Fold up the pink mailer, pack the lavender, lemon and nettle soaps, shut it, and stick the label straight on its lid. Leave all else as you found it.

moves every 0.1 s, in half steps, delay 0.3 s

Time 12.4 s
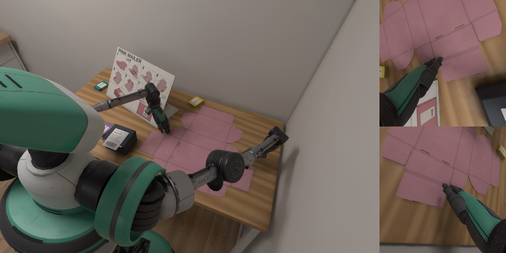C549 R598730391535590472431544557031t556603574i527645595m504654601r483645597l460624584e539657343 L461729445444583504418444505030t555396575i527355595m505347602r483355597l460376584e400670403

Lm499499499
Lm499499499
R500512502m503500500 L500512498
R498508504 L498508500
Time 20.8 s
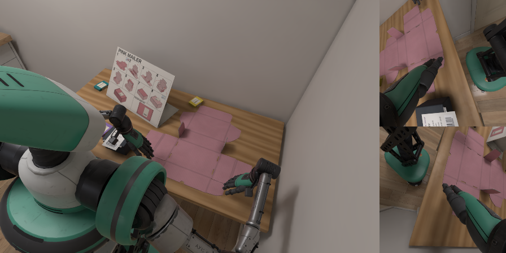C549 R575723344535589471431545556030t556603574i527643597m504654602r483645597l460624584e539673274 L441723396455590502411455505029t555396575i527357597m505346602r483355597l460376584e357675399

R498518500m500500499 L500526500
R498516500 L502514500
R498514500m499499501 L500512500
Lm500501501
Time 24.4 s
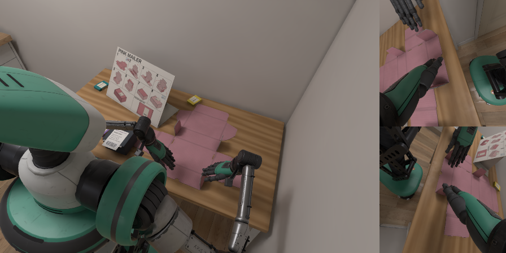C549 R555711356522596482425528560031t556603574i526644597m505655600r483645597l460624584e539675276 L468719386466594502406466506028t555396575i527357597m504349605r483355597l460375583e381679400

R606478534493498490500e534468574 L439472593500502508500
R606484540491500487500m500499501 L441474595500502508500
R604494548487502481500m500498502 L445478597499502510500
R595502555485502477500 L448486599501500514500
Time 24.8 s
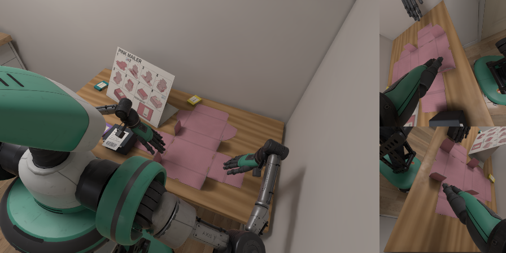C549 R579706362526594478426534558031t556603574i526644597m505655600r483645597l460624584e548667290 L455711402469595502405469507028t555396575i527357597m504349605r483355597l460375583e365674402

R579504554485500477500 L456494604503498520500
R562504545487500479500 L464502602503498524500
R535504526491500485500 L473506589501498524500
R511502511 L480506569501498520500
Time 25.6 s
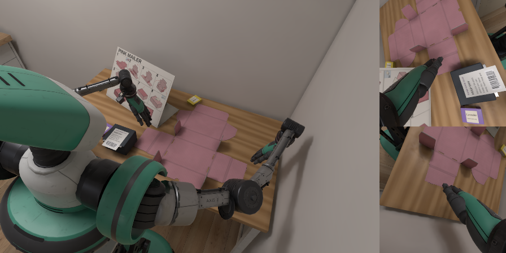C549 R604706375542583464435555553030t556603574i526644597m505653602r483645597l460624584e549660320 L438708439447585502415447506028t555396575i527357597m504349605r483355597l460375583e368664408

hold
R500500500
R478506499502500502500 L511506489500500498500
R440518501504500504500 L530520468500500496500
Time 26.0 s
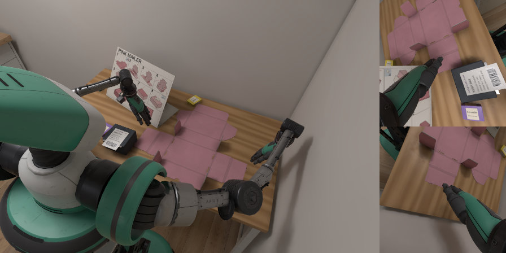C549 R604706375543583465435555553030t556603574i526644597m505653602r483645597l460624584e549661319 L438708439447585503415447505028t555396575i527357597m504349605r483355597l460375583e368664408

R412528501504500506500 L543528452498502494500
R404530499506502506500 L545530448498502494500
R404532501506502506500 L545534452500500494500e516518493
R404534501506502508500 L540542456500500494500e516518493
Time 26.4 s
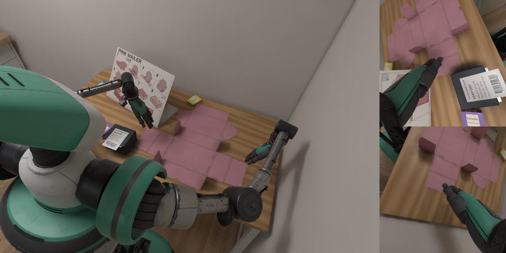C549 R593709376541585466434553554030t556603574i526644597m505653602r483645597l460624584e548665312 L444712433449586503414449506028t555396575i527357597m504349605r483355597l460375583e370666407

R420550502 L532554468
R448572501502502504500 L517564483
R474574501502500504500 L506560494500500498500
R492550500 L502542498
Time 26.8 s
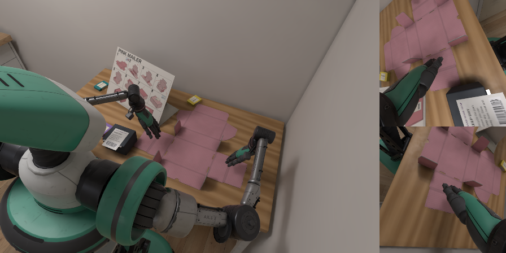C549 R574717376537587469433548556030t556603574i526644597m505653602r483645597l460624584e546672303 L452721424452588503412452506028t555396575i527357597m504349605r483355597l460375583e374671405

R498528500 L500528500
R500522498 L500522500m500499498
R504520494 L500522492m499497496
R513518487 L505520478
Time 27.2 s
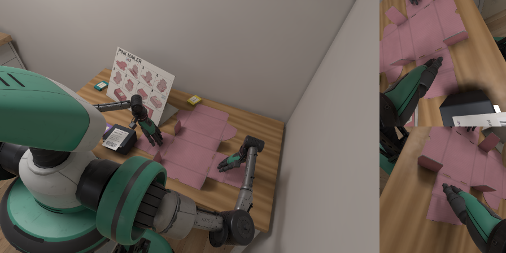C549 R571729376536588470432547557030t556603574i526644597m505653602r483645597l460624584e544676302 L453731423454588503412453506028t555396575i527357597m505349605r483355597l460375583e375674403

R523516483494498498500 L512518469498498508500m501497495
R527512483494496496500 L514516461m504496494
R527510481494494496500m502496505 L513514455495498510500m505495493
R525510481494494496500 L511514455495498510500m510495493
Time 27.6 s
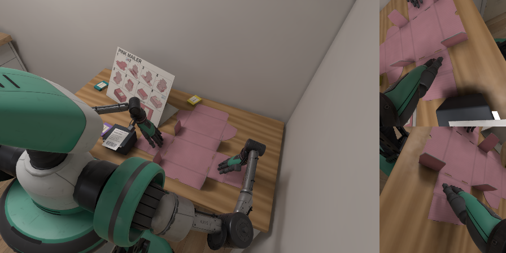C549 R572730374535590472431545557032t556603574i526644597m503657597r483645597l460624584e544675300 L454732420457590504410457504028t555396575i527357597m498350606r483355597l460375583e373676402

R523510483494494498500m503495506 L510512457495498512500m508496493
R521508485492492496500m503494507 L511510455495498512500m514497494
R521508487492492496500m503494507 L511510455495498510500m515499496
R521510487494492496500 L508508456498498508500m513499496
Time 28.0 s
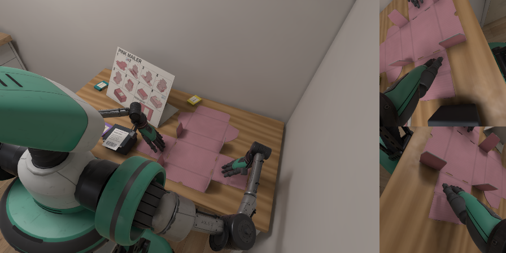C549 R577730371535590474429544556032t556603574i526644597m503657596r483645597l460624584e545674299 L457732412457590502410457500029t555396575i527357597m495347602r482355597l460375583e374678401

R523508489494490496500m503493510 L509506454498496508500m510501499
R523508489492490496500m503492510 L509504452498494508500m508501501
R523508491494490496500m503491512 L509502452498492506500m506503504
R524508493494488494500m502486516 L509504454498492506500m504503506
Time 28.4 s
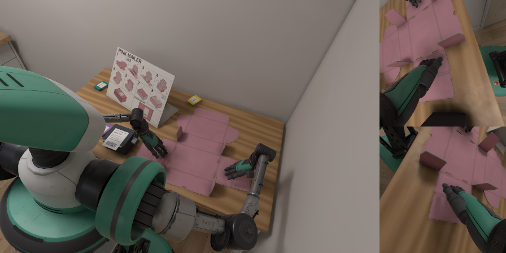C549 R581731370537590476426544551033t556603574i526644597m504659594r483645597l460624584e545673299 L459733403455590499411455496031t555396575i527357597m507343593r483355597l460375583e376680399

R524508493494488494500 L511504451498492506500m503504506
R524508495494488494500m501484517 L511504449498492504500m503504507
R522510495494490494500m500485516 L506504458498494506500m502505508
Rm499485515 Lm501506508
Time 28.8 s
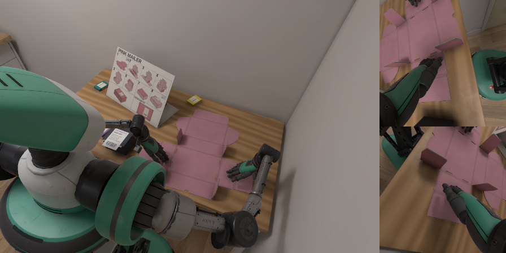C549 R585730369538590479422544546032t556603574i526644597m506658597r483645597l460624584e546672301 L461733394455589495411455490032t555396575i527357597m509341593r483355597l460375583e378682398

R510500495m498485515 L498494494498500506500m501507509
R512480495 L492476500m500507509
R534460492492500492500m498486514 L470460506m499506509
R567446488493498490500m499490508 L437450519500502504500m497504505e445472519
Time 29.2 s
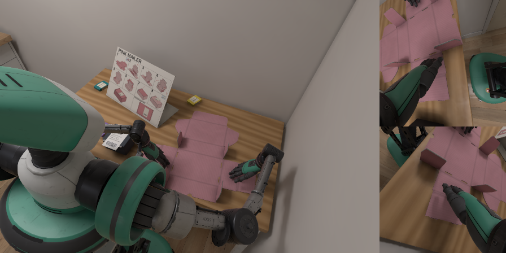C549 R587730369539590481420543542030t556603574i526644597m506654601r483645597l460624584e546672302 L462732389455589493412455487031t555396575i527357597m509342595r483355597l460375583e379684396

R587444487491498483500m499506495 L406458525500502502500m496500501
R589456489487500475500m500509492 L392474526m497499498
R570470494487502473500m500510491 L403492521m498498498
R546484497491502479500m500507493 L431500514
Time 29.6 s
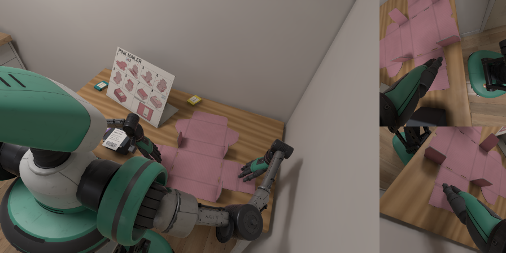C549 R600720366545586477423551539024t556603574i526644597m504641614r483645597l460624584e549667306 L450723392454589494412454488028t555396575i527357597m506349604r483355597l460375583e368679399

R524494497495500488500 L464502506
R510498499 L488502501
L498500500500498502500
Rm500500499 L500500500
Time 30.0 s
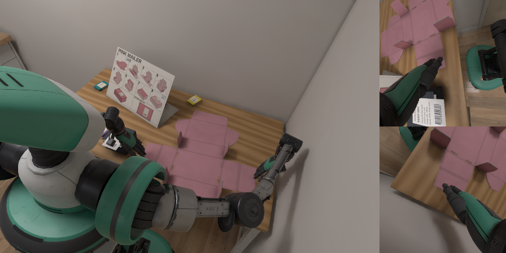C549 R611715365556577470432563536030t556603574i526644597m504653603r483645597l460624584e549664311 L434722395454589494412454488029t555396575i527357597m504347602r483355597l460375583e352675397

hold
hold
R506514470496506494500 L491496510499504516500
R511528443493512488500 L485496517496508530500
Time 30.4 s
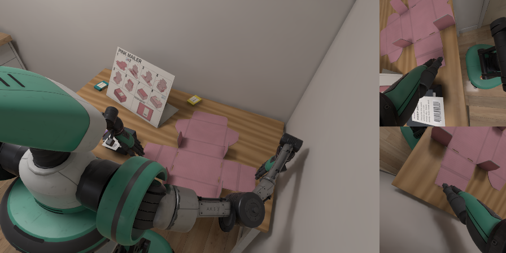C549 R611715365557577470432564536030t556603574i526644597m504653602r483645597l460624584e550664311 L434722395453588493413453487029t555396575i527357597m504347602r483355597l460375583e352675397

R511534455495510490500m500500501 L485506519496508534500
R503534482 L487520515496506528500
R498526498 L489524509497504516500
R498518502 L496522506500502506500
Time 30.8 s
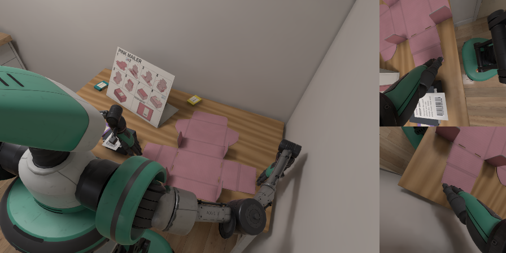C549 R613720357559572464438569537030t556603574i526644597m504654601r483645597l460624584e550664304 L431722398439579494421439492029t555396575i527357597m504347602r483355597l460375583e358674400

R498520500m500498501 L500520502
R500524500m499498501 L500522500m500499499
R502524502m500500499 L500522500
hold
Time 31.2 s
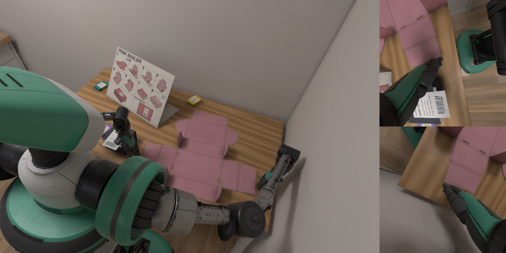C549 R613723357559573466438568539030t556603574i526644597m504653603r483645597l460624584e549665305 L430726399435576495425434494029t555396575i527357597m505347603r483355597l460375583e360675400

R502522504m501500500 Lm499500499
hold
R502520504 L502516502m499498497
R501514514 L505510512495500510500m499497496
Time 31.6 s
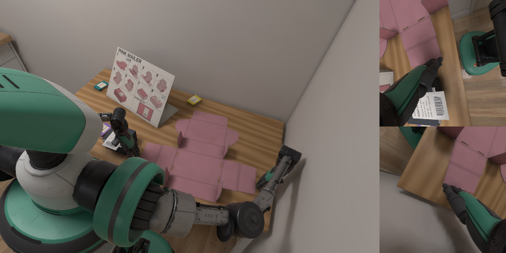C549 R613723357557575467437566540029t556603574i526644597m505651603r483645597l460624584e549665305 L430726399437578495422437493028t555396575i527357597m505349605r483355597l460375583e359675399

R501510524492498496500 L509506521496500508500m499497497
R497510524494500498500m498502498 L511508519498500502500m498497497
R493510520496500500500 L512512509500500494500m497498498
R489510509498500500500m495504497 L508516500501498490500m497498497
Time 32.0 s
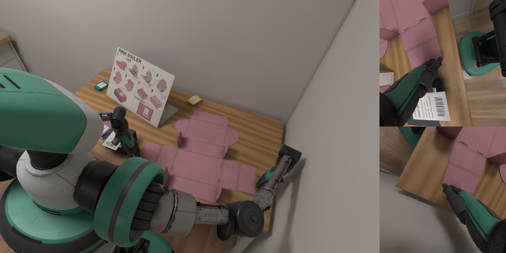C549 R613723358557575467436566539028t556603574i526644597m508649605r483645597l460624584e549666307 L430727401438578495422438494029t555396575i527357597m506348602r483355597l460375583e359675399

R488508507500500500500m495506495 L506514498501498490500m497495494
R490496505m494507493 L506496498500500492500m497493493
R494480508498500500500m495512487 L506478500500500494500m497492491
R492466508500500504500m499513485 L508468498501500486500m500492491
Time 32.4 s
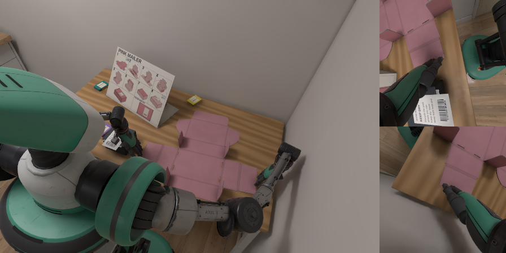C549 R611723360555577468434564540026t556603574i526644597m506645610r483645597l460624584e549666308 L432728401445583496417445493027t555396575i527357597m505352606r483355597l460375583e356675398

R484460507504500506500m501513485 L508470494501500474500m502491490
R476462503506500508500m501513485 L511482491502502468500m502490489
R474466505505498512500m505513484 L513490491502502466500m503490489
R482482507m503514482 L512496495501502478500m504489488
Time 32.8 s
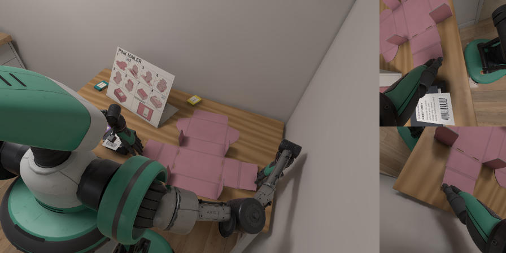C549 R610718361554577467434564540027t556603574i526644597m498647609r483645597l460624584e550664306 L433724401453588496412453492026t555396575i527357597m499353609r483355597l460375583e351674397

R490496507 Lm507488486
Rm505514482 L508502498m508489486
Ri500501499m507512483 Lm506490487
Ri500501499m508512483 Lm507488485
